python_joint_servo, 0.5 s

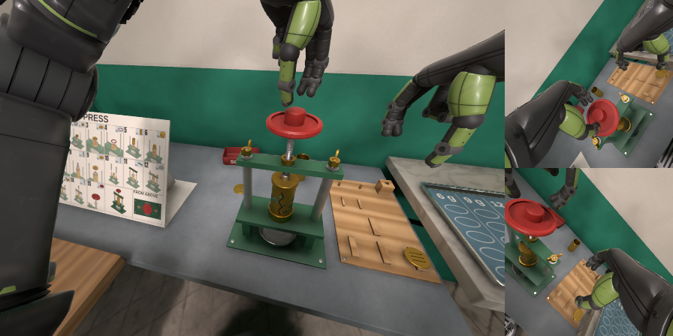R joints 120 49 -61 113 99 -107 56, 367 -175 1081, 0 1 -100, 98 21 0, 66, tips 15 6 124, 24 87 125, 6 87 125, -10 40 66, -22 39 60. L joints 125 18 -63 89 -84 101 -130, 384 -5 1138, 0 0 -100, -88 47 0, 44, tips 15 -17 124, 23 -77 125, 7 -76 125, -10 -40 66, -21 -39 59. Torso joints 225. Base. Head 10 38. Camera 106 14 1206, 78 14 -62, 17 -98 0
right.servo_j([2.087, 0.848, -1.067, 1.972, 1.719, -1.860, 0.980])
right.gripper.move(0.066)
right.move_thumb(0.015, 0.006, 0.124)
right.move_index(0.024, 0.087, 0.125)
right.move_middle(0.006, 0.087, 0.125)
right.move_ring(-0.010, 0.040, 0.066)
right.move_little(-0.022, 0.039, 0.060)
left.servo_j([2.181, 0.311, -1.108, 1.549, -1.464, 1.767, -2.270])
left.gripper.move(0.044)
left.move_thumb(0.015, -0.017, 0.124)
left.move_index(0.023, -0.077, 0.125)
left.move_middle(0.007, -0.076, 0.125)
left.move_ring(-0.010, -0.040, 0.066)
left.move_little(-0.021, -0.039, 0.059)
torso.move(0.225)
base.move(0.000, 0.000, 0.000)
head.move(0.174, 0.663)

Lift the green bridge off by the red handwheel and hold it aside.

right.move_index(0.023, 0.087, 0.125)
right.move_ring(-0.011, 0.040, 0.066)
right.move_little(-0.021, 0.039, 0.060)
left.servo_j([2.144, 0.344, -1.113, 1.645, -1.471, 1.746, -2.220])
left.move_little(-0.021, -0.040, 0.059)
head.move(0.172, 0.663)
